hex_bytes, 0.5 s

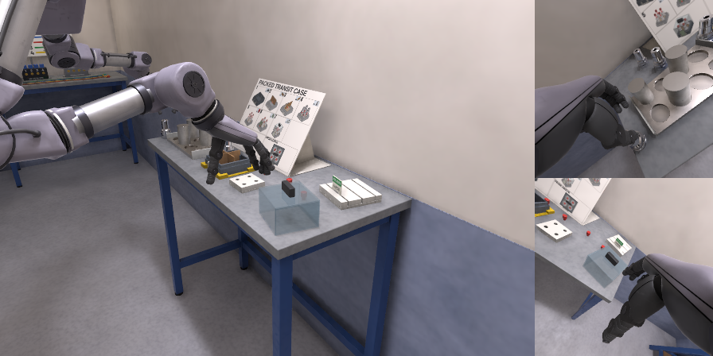R -71 305 739, 0 100 0, 83 0 55, 96, tips 15 -12 123, 26 105 124, 5 106 125, -16 106 122, -40 102 103. L -440 371 1611, 0 100 -1, -90 0 -44, 43, tips 15 -18 124, 23 -77 125, 5 -76 125, -11 -40 66, -27 -37 59. Base. Camera 501, -1 40 92, 100 1 0

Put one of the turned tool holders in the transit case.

80080080080080080000080080080080080080080080080080080080080080080069D8668C67EB7F06DF8C3800800800800800800800800800800800800800800800800800800
